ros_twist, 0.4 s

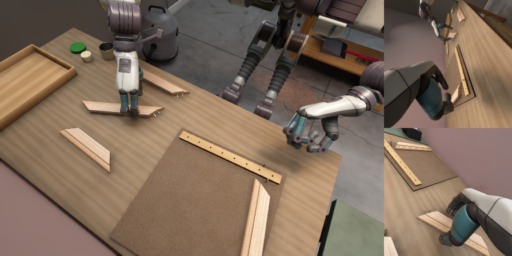R 757 -247 52, -4 -2 -100, 89 45 -4, 64, tips 21 16 153, 30 100 155, 6 100 155. L 688 274 119, 69 16 -71, -34 93 -12, 3, tips 24 -41 133, 27 -75 135, 9 -55 92. Base. Camera 1097 162 640, -49 -28 -83, -53 85 3

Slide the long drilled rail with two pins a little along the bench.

right_twist: {linear: {x: 0.002, y: 0.002, z: -0.020}, angular: {x: 0.01, y: -0.03, z: 0.00}}
right_gripper: {position: 0.064}
right_thumb: {thumb_x: 0.000, thumb_y: 0.000, thumb_z: 0.000}
right_index: {index_x: 0.000, index_y: 0.000, index_z: 0.000}
right_middle: {middle_x: 0.000, middle_y: 0.000, middle_z: 0.000}
left_twist: {linear: {x: -0.001, y: 0.000, z: 0.001}, angular: {x: 0.00, y: 0.00, z: 0.00}}
left_gripper: {position: 0.004}
left_thumb: {thumb_x: 0.000, thumb_y: 0.000, thumb_z: 0.000}
left_index: {index_x: 0.000, index_y: 0.000, index_z: 0.000}
left_middle: {middle_x: 0.000, middle_y: 0.000, middle_z: 0.000}
cmd_vel: {linear: {x: 0.000, y: 0.000}, angular: {z: 0.000}}
